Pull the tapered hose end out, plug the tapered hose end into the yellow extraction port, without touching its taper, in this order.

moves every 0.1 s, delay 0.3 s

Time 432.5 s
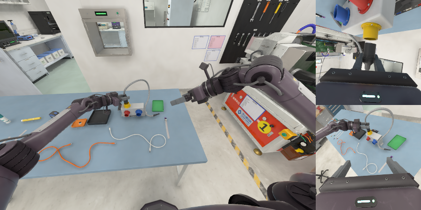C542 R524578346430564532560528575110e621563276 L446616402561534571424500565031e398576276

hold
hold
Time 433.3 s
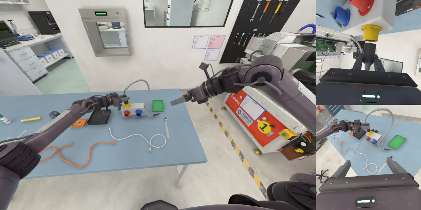C542 R524578346430564532560528575110e621563276 L446617402562532571424502565031e399578276

L499510498
L499510499
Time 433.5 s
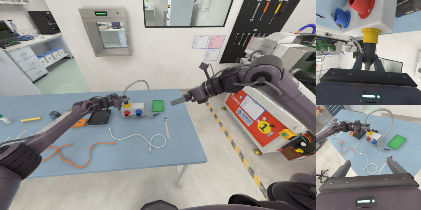C542 R524578346430564532560528575110e622563276 L446619402562532571424502565031e399579276

L499510499
L499509498500500500500
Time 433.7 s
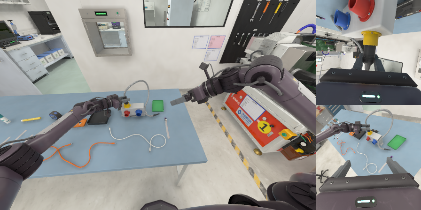C542 R524578346430564532560528575110e621563276 L446621402562532571424502565031e400579276

L499508498
L500510498
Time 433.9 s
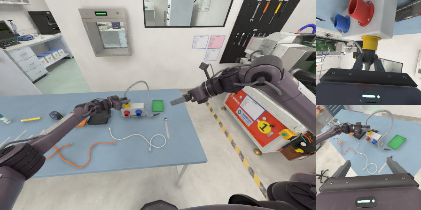C542 R524578346430564532560528575110e621563276 L446624402562532571424502565031e401580277

L500513498
L499516498
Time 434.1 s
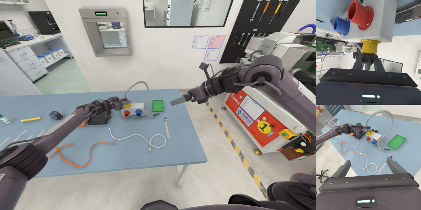C542 R524578346430564532560528575110e621563276 L446625402562532571424502565031e402581277

L499517498
L499518498
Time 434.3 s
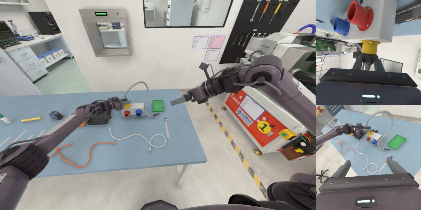C542 R524578346430564532560528575110e621563277 L446625403562531572424501565030e402581278

hold
hold
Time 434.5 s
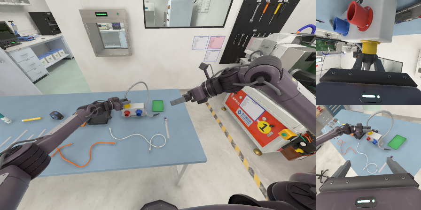C542 R524578347430564532560528575110e621563278 L446625403563530572424501565031e403582279

L500514497
L500510497e499497501
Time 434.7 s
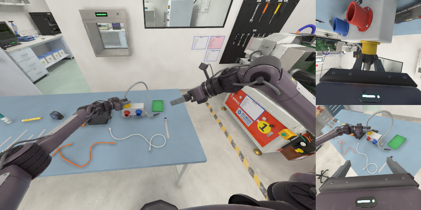C542 R524578347430564532560528575110e621563278 L446625404563530572424501565030e403582279

L500506497
L500502497
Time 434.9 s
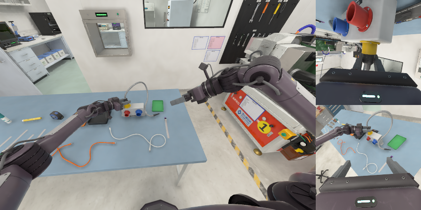C542 R524578347430564532560528575110e621564278 L446625404563530572424501565030e403582279

L500499497
L500497498
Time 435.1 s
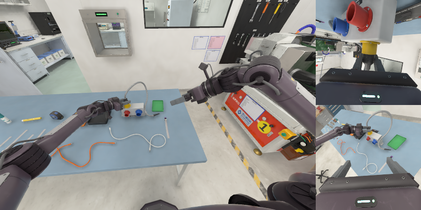C542 R524579347430564532560528575110e621563277 L446625403563530572424501565030e402580278

hold
hold
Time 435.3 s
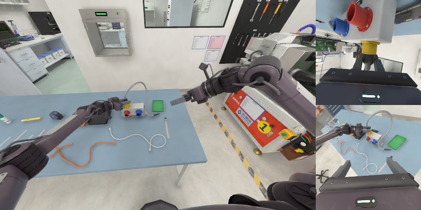C542 R524579347430564532560528575110e621563276 L446625402562531572424501565030e401580277

hold
L500496498499500500536
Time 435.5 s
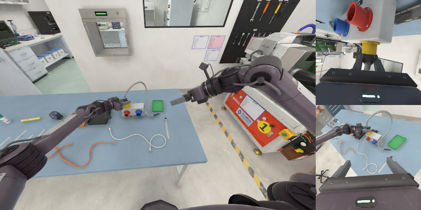C542 R524578346430564532560528575110e621563276 L446625402562532571424501565030e401580277

hold
hold
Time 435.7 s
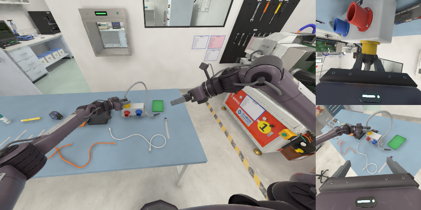C542 R524578346430564532560528575110e622563275 L446625402562532571424501565030e401580276

hold
hold
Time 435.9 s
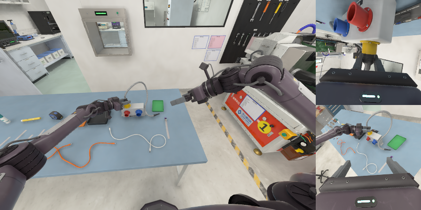C542 R524578346430564532560528575110e622563275 L446625402562533571425501566030e401580276

hold
L499502498
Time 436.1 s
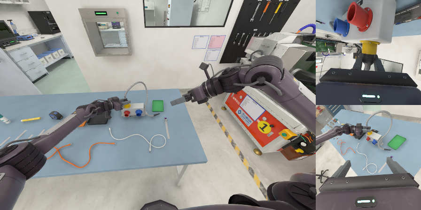C542 R524578346430564532560528575110e622563275 L447624402562532571425501566044e401579277

hold
L497499495
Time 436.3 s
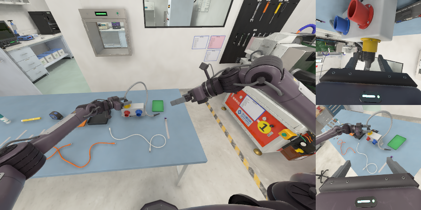C542 R524578346430564532560528575110e621563276 L446624402562533571424502565066e401579277

L493496490
L486493485
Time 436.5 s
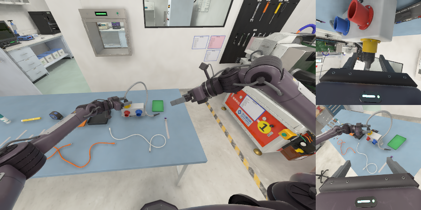C542 R524579346430564532560528575110e621563276 L446625402562533571424502565066e401579277

L480490480
L475489480
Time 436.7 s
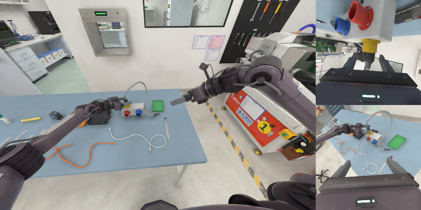C542 R524579346430564532560528575110e621563275 L445624400562533571424502565066e399579275

L471489483
L472491489
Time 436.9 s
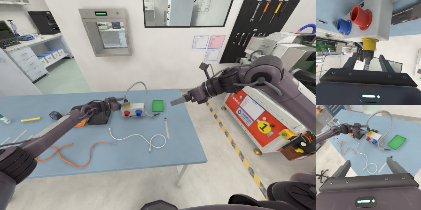C542 R524578346430564532560528575110e621563276 L441622396562533571424502565066e394579271

L477493494
L486495497
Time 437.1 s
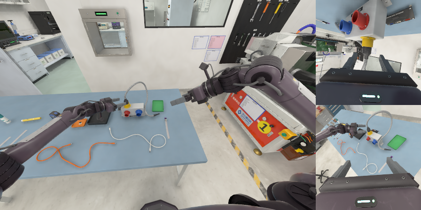C542 R524578346430564532560528575110e622563276 L434620393562533571424502565066e390577267

L493497498
hold
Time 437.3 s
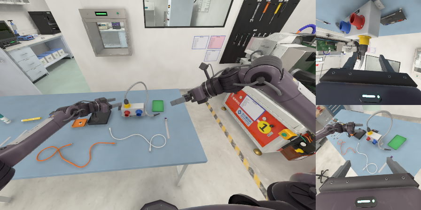C542 R524578346430564532560528575110e622563276 L429618392562533571424502565066e388576266

hold
hold
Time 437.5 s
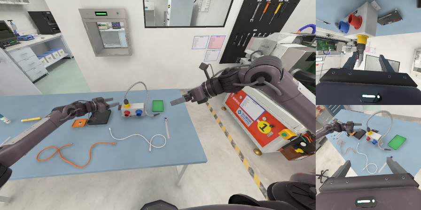C542 R524579346430564532560528575110e622563276 L427618391562533571424502565066e388576265

hold
hold
L501499498
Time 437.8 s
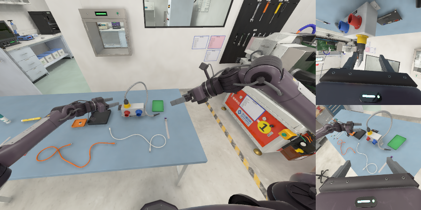C542 R524578346430564532560528575110e622563276 L427618391562533571424502565066e388576265

L501499497
hold
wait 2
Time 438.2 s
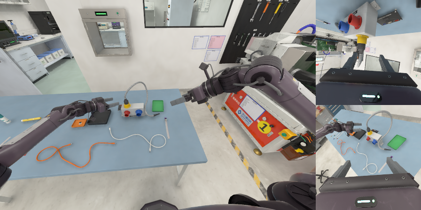C542 R524579346430564532560528575110e622563276 L428618391562533571424502565066e388576265

hold
L500499499
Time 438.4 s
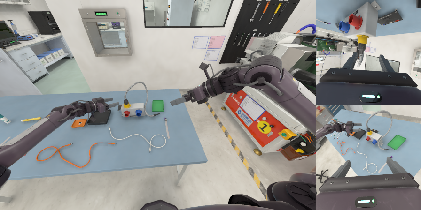C542 R524578346430564532560528575110e622563276 L428618391562533571424502565066e387576265

hold
hold
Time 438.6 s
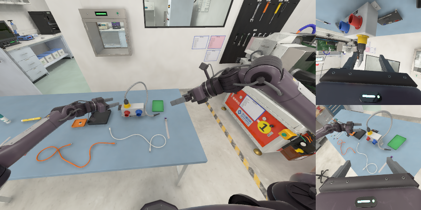C542 R524578346430564532560528575110e622563276 L427618391562533571424502565066e387576265

hold
hold
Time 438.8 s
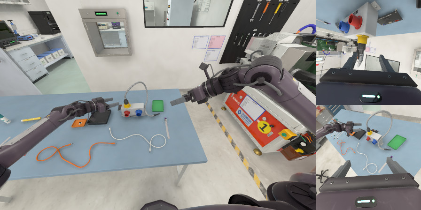C542 R524579346430564532560528575110e622563276 L427618391562533571424502565066e388576265

hold
hold
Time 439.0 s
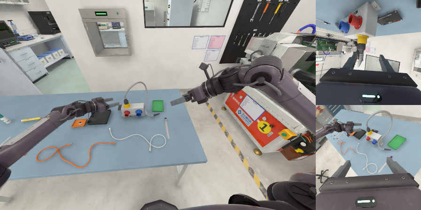C542 R524578346430564532560528575110e622563276 L427618391562533571424502565066e388576265

done
